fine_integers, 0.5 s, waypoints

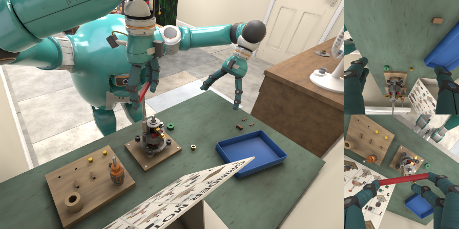R 483 -85 250, 1 2 -100, -64 77 1, 74, tips 0 -50 145, 12 56 146, -12 26 145. L 470 225 130, 5 -42 -91, 99 11 0, 126, tips 0 75 145, 12 -74 147, -12 -74 147. Base. Camera 854 -263 526, -62 45 -65, 54 84 7
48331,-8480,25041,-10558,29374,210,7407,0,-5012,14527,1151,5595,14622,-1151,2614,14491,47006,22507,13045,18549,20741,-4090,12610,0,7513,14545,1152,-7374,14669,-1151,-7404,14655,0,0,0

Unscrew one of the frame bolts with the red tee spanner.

48172,-8010,29205,-9611,29718,298,5870,0,-2704,14338,1151,2254,14328,-1152,2608,14485,46995,22506,13054,18546,20737,-4088,12610,0,7514,14544,1151,-7404,14655,-1151,-7404,14655,9,2,0
